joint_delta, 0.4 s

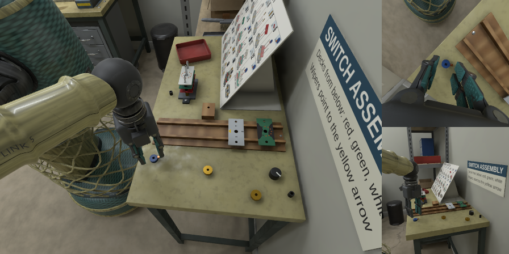R joints 150 63 36 139 -72 -75 126, 473 -282 54, 0 0 -100, 90 44 0, 38. Torso joints 427. Camera 643 -550 521, -11 59 -80, 99 7 -8

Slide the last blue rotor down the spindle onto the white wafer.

R468496490505463524513500
